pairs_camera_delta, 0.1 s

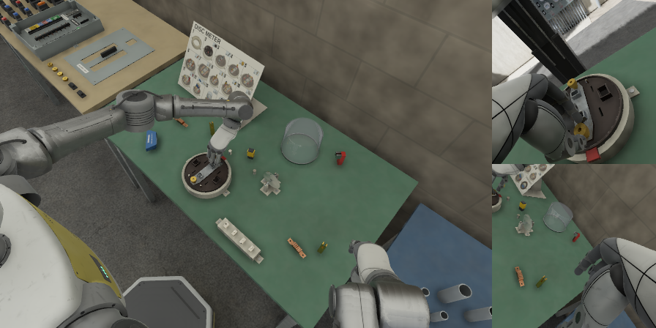R 248 248 711, -1 54 84, 23 -82 53, 54, tips 11 2 134, 16 99 135, 7 47 80, -11 43 71. L -108 -29 1166, -4 58 81, 58 -65 49, 17, tips 16 -34 133, 24 -69 135, 6 -66 134, -11 -68 131. Base. Camera 1044, 1 -54 -84

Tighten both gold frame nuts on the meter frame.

R: position x=-1 y=+2 z=-1 rotation rx=+0.1 ry=+0.0 rz=+0.0 grip=+1 thumb thumb_x=+0 thumb_y=+0 thumb_z=+0 index index_x=+0 index_y=+0 index_z=+0 middle middle_x=+0 middle_y=+0 middle_z=+0 ring ring_x=+0 ring_y=+0 ring_z=-1 | L: position x=-1 y=+0 z=-3 rotation rx=+0.0 ry=-4.4 rz=-6.7 grip=+12 thumb thumb_x=-1 thumb_y=+5 thumb_z=+1 index index_x=+1 index_y=-4 index_z=+1 middle middle_x=+0 middle_y=-10 middle_z=+2 ring ring_x=+0 ring_y=-5 ring_z=+0 | base forward=+0 left=+0 turn_left=+0.0
